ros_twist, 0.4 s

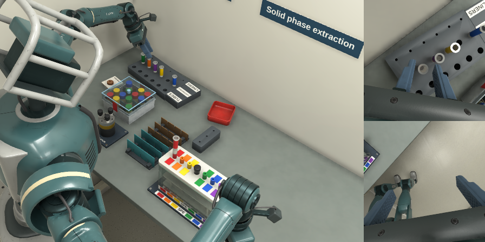R 381 -380 277, 0 0 -100, 0 -100 0, 110. L 485 660 105, 43 -17 -89, -35 -93 1, 32. Base. Camera 59 -855 1188, 27 68 -68, 95 -32 6

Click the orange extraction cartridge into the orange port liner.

right_twist: {linear: {x: 0.000, y: 0.000, z: 0.000}, angular: {x: 0.00, y: 0.00, z: 0.00}}
right_gripper: {position: 0.110}
left_twist: {linear: {x: -0.002, y: 0.000, z: -0.066}, angular: {x: 0.00, y: 0.00, z: 0.00}}
left_gripper: {position: 0.032}
cmd_vel: {linear: {x: 0.000, y: 0.000}, angular: {z: 0.000}}
